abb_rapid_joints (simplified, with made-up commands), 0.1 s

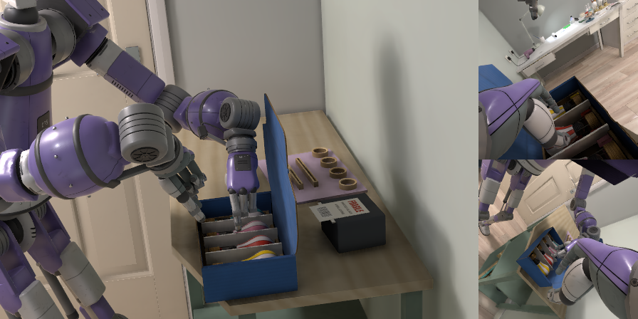R joints 71 54 -34 76 -74 95 74, 508 -301 271, 38 17 -91, -41 91 0, 18, tips 15 24 125, 15 70 126, 6 43 74, -10 40 66. L joints 57 13 -43 83 58 -73 -27, 489 -41 112, -7 -5 -100, -36 93 -2, 26, tips 15 -18 125, 15 -75 126, 6 -43 74, -10 -40 66. Torso joints 499. Base. Camera 928 -1326 815, -29 88 -39, 96 28 -9
T_ROB_R: MoveAbsJ [70.8,54.0,-34.4,76.0,-74.3,94.7,74.0], v10, fine, tool0;
T_ROB_R: g_MoveTo 17.9;
T_ROB_R: Set_thumb [15.1,23.6,124.7];
T_ROB_R: Set_index [15.3,69.8,125.6];
T_ROB_R: Set_middle [6.5,43.3,74.0];
T_ROB_R: Set_ring [-9.9,40.3,65.9];
T_ROB_L: MoveAbsJ [57.1,13.3,-43.5,82.7,58.1,-72.8,-27.0], v10, fine, tool0;
T_ROB_L: g_MoveTo 25.8;
T_ROB_L: Set_thumb [14.5,-18.3,124.7];
T_ROB_L: Set_index [14.7,-74.9,125.5];
T_ROB_L: Set_middle [6.3,-43.3,74.0];
T_ROB_L: Set_ring [-9.8,-40.3,65.9];
Set_torso [499.3];
Set_base [0.0,0.0,0.0];

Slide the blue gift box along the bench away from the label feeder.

T_ROB_R: MoveAbsJ [70.8,54.1,-34.4,76.1,-74.3,94.7,74.0], v10, fine, tool0;
T_ROB_R: g_MoveTo 17.4;
T_ROB_R: Set_thumb [15.2,23.7,124.7];
T_ROB_R: Set_index [15.3,69.6,125.5];
T_ROB_R: Set_middle [6.4,42.7,73.6];
T_ROB_L: MoveAbsJ [54.5,19.7,-42.9,94.8,54.9,-74.2,-23.4], v500, fine, tool0;
T_ROB_L: g_MoveTo 19.8;
T_ROB_L: Set_thumb [14.4,-21.5,124.7];
T_ROB_L: Set_index [14.6,-70.9,125.5];
T_ROB_L: Set_middle [6.3,-43.2,74.0];
T_ROB_L: Set_ring [-9.8,-40.4,65.7];
Set_base [-0.1,0.0,0.0];
